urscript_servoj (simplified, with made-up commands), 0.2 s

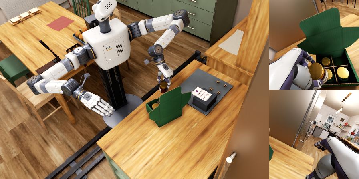R joints 95 78 -75 109 88 -40 24, 590 -301 352, 42 37 -83, 84 19 51, 96, tips 15 -12 123, 21 106 124, 4 106 125, -13 107 122, -28 104 102. L joints 114 42 -107 119 68 -72 100, 539 113 216, 4 -20 -98, -97 -24 1, 33, tips 15 -14 124, 15 -79 126, 6 -45 63, -10 -42 56, -22 -41 51. Torso joints 660. Base. Camera 1327 -473 1288, -60 29 -74, 54 83 -12
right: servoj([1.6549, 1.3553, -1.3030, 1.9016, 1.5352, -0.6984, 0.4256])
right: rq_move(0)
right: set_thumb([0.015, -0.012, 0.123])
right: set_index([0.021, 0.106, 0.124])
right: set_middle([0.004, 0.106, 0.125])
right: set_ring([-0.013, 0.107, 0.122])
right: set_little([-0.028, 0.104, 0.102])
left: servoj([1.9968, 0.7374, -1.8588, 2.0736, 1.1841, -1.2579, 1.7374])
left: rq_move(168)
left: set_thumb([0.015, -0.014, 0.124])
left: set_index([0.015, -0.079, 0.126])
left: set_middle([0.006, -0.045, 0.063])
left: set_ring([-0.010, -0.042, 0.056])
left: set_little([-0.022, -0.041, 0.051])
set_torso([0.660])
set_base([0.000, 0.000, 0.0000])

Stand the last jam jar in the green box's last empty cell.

right: servoj([1.6559, 1.3550, -1.3020, 1.9010, 1.5373, -0.6995, 0.4250])
left: servoj([1.9573, 0.5357, -1.8639, 1.9071, 1.1679, -1.3535, 1.9325])
left: rq_move(207)
left: set_thumb([0.016, -0.029, 0.122])
left: set_index([0.016, -0.063, 0.124])
left: set_middle([0.006, -0.044, 0.063])
left: set_little([-0.021, -0.041, 0.051])
set_torso([0.659])
